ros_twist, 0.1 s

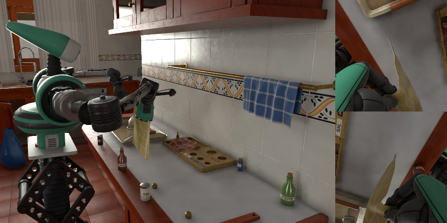R 394 -126 274, 25 93 -27, -16 -23 -96, 0, tips 14 47 123, 21 54 126, 3 47 126, -13 47 122, -28 49 109. L 394 99 279, 23 -94 -26, 15 -23 96, 0, tips 15 -49 122, 23 -54 127, 5 -50 124, -13 -47 122, -27 -49 109. Base. Camera -90 -1316 591, 43 87 -23, 89 -45 -1

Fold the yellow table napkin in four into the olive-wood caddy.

right_twist: {linear: {x: 0.000, y: -0.017, z: -0.115}, angular: {x: -0.09, y: 0.26, z: 0.01}}
right_gripper: {position: 0.000}
right_thumb: {thumb_x: 0.000, thumb_y: 0.000, thumb_z: 0.000}
right_index: {index_x: 0.000, index_y: 0.000, index_z: 0.000}
right_middle: {middle_x: 0.000, middle_y: 0.000, middle_z: 0.000}
right_ring: {ring_x: 0.000, ring_y: 0.000, ring_z: 0.000}
right_little: {little_x: 0.000, little_y: 0.000, little_z: 0.000}
left_twist: {linear: {x: 0.002, y: -0.014, z: -0.119}, angular: {x: 0.03, y: 0.23, z: 0.04}}
left_gripper: {position: 0.000}
left_thumb: {thumb_x: 0.000, thumb_y: 0.000, thumb_z: 0.000}
left_index: {index_x: 0.000, index_y: 0.000, index_z: 0.000}
left_middle: {middle_x: 0.000, middle_y: 0.000, middle_z: 0.000}
left_ring: {ring_x: 0.000, ring_y: 0.000, ring_z: 0.000}
left_little: {little_x: 0.000, little_y: 0.000, little_z: 0.000}
cmd_vel: {linear: {x: 0.000, y: 0.000}, angular: {z: 0.00}}
